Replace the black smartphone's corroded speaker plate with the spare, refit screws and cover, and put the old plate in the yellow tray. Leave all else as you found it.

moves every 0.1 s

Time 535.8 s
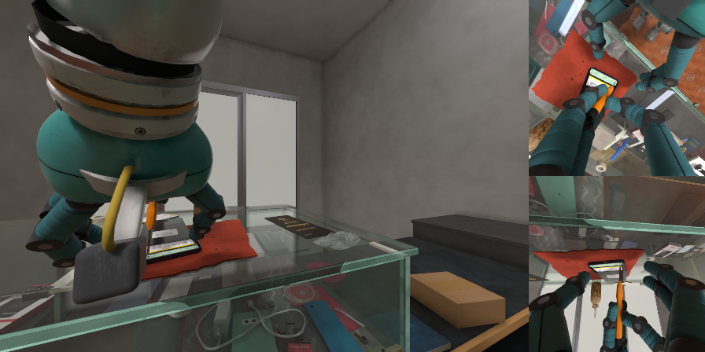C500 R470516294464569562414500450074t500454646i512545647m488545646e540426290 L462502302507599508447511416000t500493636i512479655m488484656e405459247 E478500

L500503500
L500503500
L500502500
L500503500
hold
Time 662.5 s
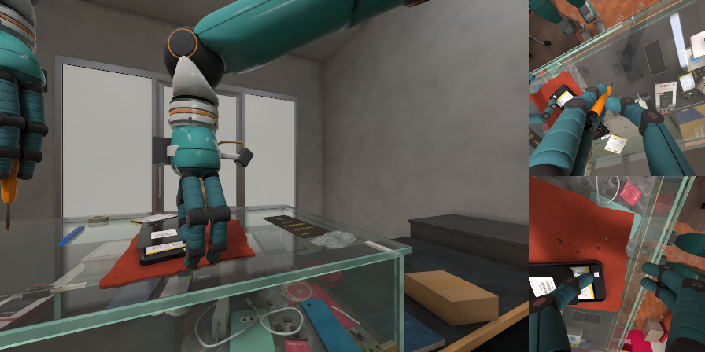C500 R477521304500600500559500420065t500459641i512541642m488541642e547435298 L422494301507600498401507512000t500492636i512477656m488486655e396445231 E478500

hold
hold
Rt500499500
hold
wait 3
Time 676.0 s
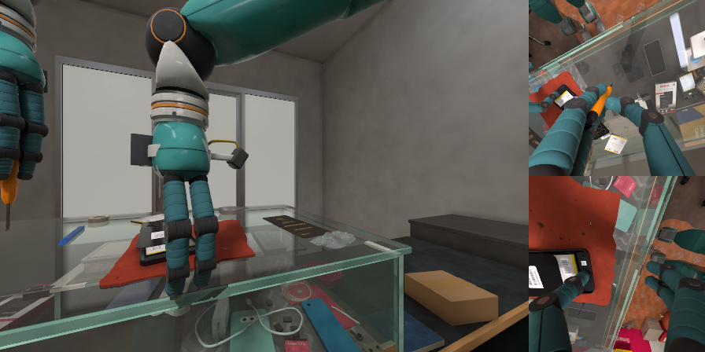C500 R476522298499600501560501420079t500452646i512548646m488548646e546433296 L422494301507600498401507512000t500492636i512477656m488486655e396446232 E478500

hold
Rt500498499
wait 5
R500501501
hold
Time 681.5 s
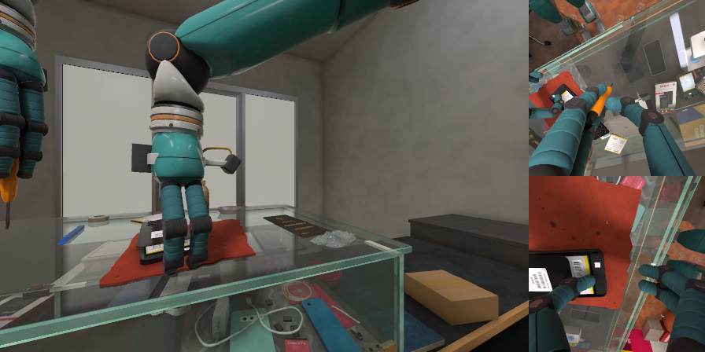C500 R473524302500600500560500420056t500463635i512536636m488536636e543436298 L422493301507600498401507512000t500493636i512477656m488486655e396445232 E478500

R501501499
R501501499
R501502499
hold
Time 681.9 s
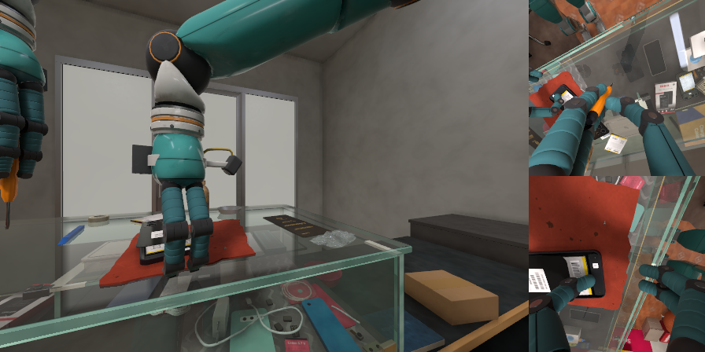C500 R473524301500600500560500420056t500463635i512536636m488536636e543436298 L422493301507600498401507512000t500493636i512477656m488486655e396445232 E478500

hold
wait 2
R501502499
hold
R501502498
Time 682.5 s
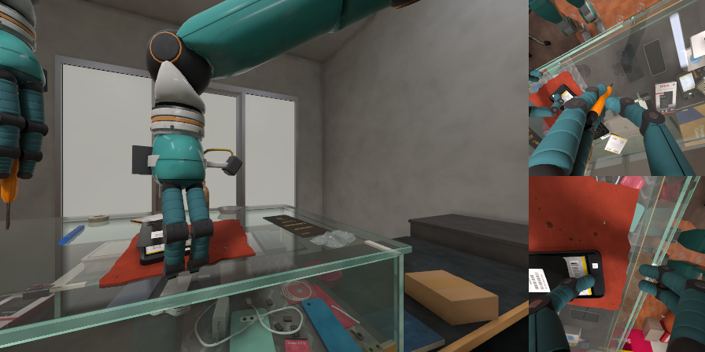C500 R473524301499600500560501420057t500462634i512536636m488536636e543435298 L422494301507600498401507512000t500492636i512477656m488486655e396445232 E478500

Rt500501501e498498498
Rt500502500
R501502499
hold
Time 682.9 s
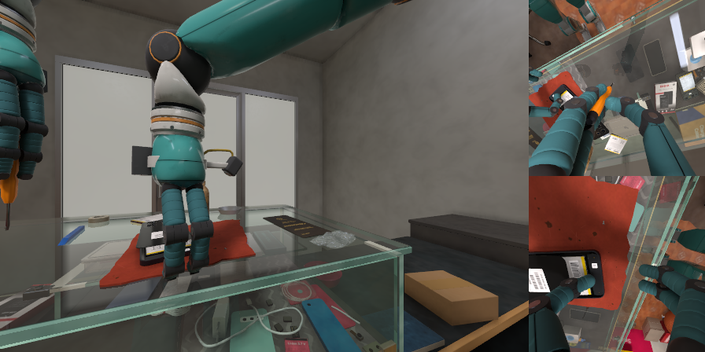C500 R473525301499600500560501420056t500463634i512536636m488536636e543435297 L422494301507600498401507512000t500493636i512477656m488486655e396446232 E478500

Rt500502500
hold
Rt500502500
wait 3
R501501500496500497500
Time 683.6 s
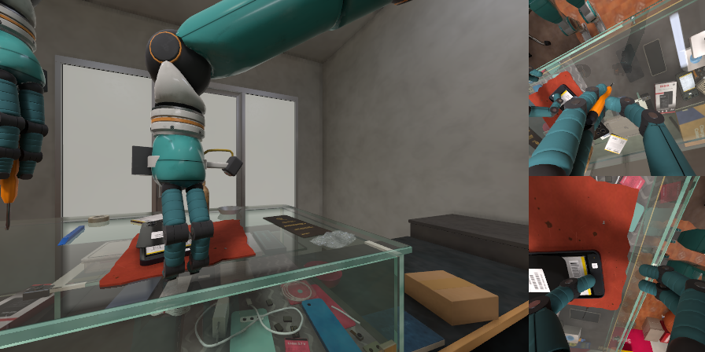C500 R473524301500600500560500420056t500463634i512536636m488536636e543435297 L422494301507600498401507512000t500492636i512477656m488486655e396445232 E478500

R500500500493500495500
R500499500491500493500t500503501
R500498500490500493500
R500499501490500493500
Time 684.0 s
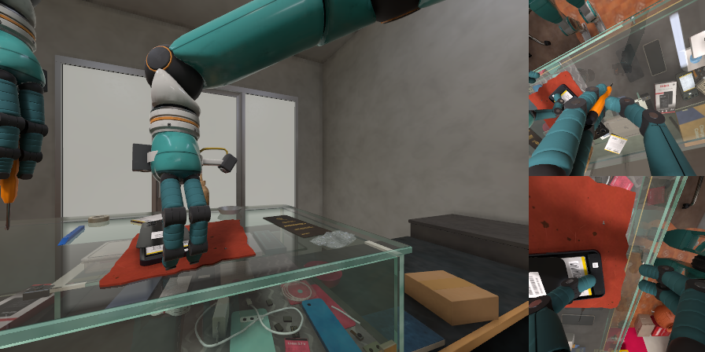C500 R473523301509599488559485421055t500464635i512536636m488536636e540439299 L422494301507600498401507512000t500492636i512477656m488486655e396445232 E478500

R500499501490500493500
R500499501490500492500
R500499501491499493500e483513499
R500500500493499495500t500499500
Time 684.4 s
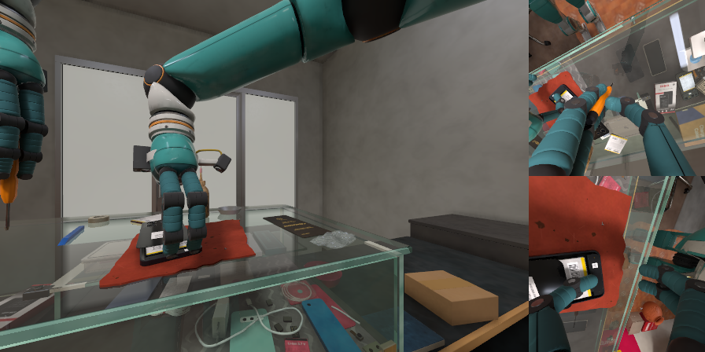C500 R473522302518595475557469424053t500466635i512536636m488536636e534445299 L422494301507600498401507512000t500493636i512477656m488486655e396446231 E478500

R500501499497500498500
Rt500498501
Rt500497501
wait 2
Rt500497501
R500499500t500491507i500508510m500508511
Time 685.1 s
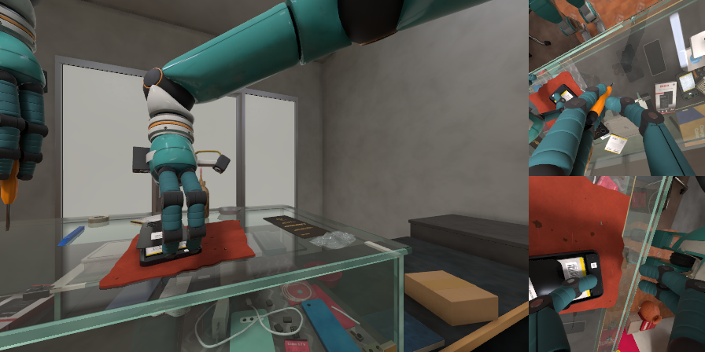C500 R473522301519595474557468424054t500465634i512536636m488536636e532446299 L422494301507600498401507512000t500492636i512477656m488486655e396446232 E478500

R500495501t500483510i500516510m500516511
R501493499503500502500t500476510i500515507m500515507
R504496495508500505500t500472506i500513502m500512502
R506498492511500508500t500476502e523475497
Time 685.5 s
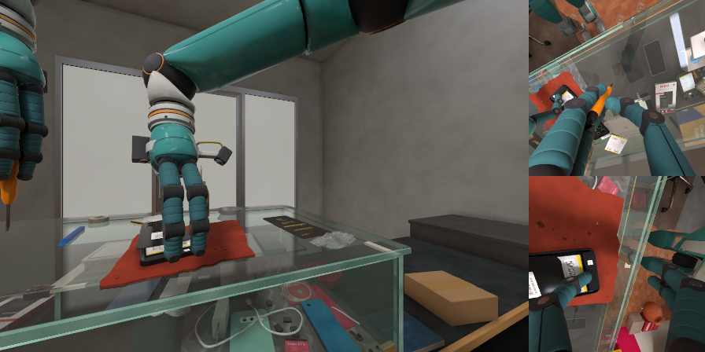C500 R474519300516597480558474422084t500452646i512554647m488554646e536442299 L422494301507600498401507512000t500492636i512477656m488486655e396446232 E478500

R507498492513500509500t500478498e524473494
R507498491513500509500t500492499e523475492
R506497491513500510500t500502500e520477491
R505503492512500509500t500507501e515482492
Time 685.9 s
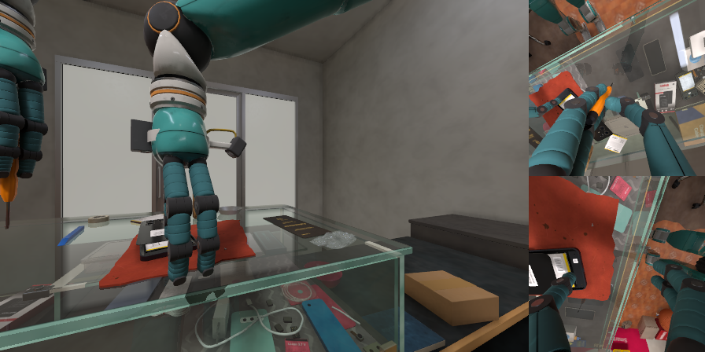C500 R476518297501600499560499420107t500434645i512558647m488557647e546431295 L422493301507600498401507512000t500493636i512477656m488486655e396445231 E478500

R503506495510500508500t500507501e509487493
R501506498510500507500
R501509498510500507500t500502500
R501510498510500507500
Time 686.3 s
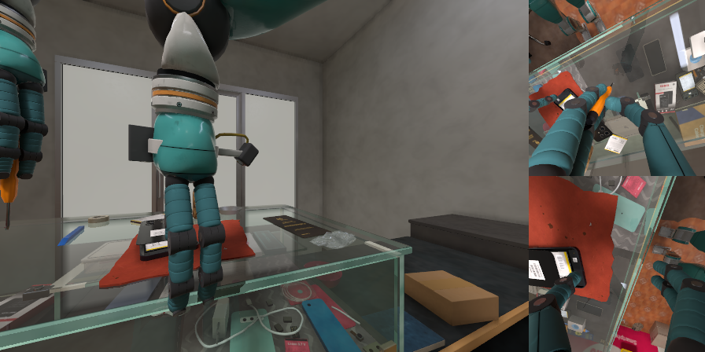C500 R477522296489598515559518421100t500440646i512558647m488557647e548425292 L422494301507600498401507512000t500493636i512477656m488486655e396446231 E478500

R501509499510500508500
R501510498510500508500
R501510498510501507500
R501507498508500505500e489493490
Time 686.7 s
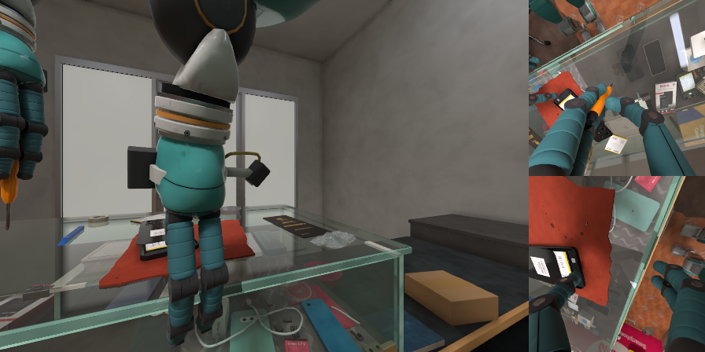C500 R477526296478593529555537425100t500441646i512558647m488557647e546421288 L422494301507600498401507512000t500492636i512477656m488486655e396446231 E478500

R500503499504500503500e493495493
hold
hold
hold
R500500500
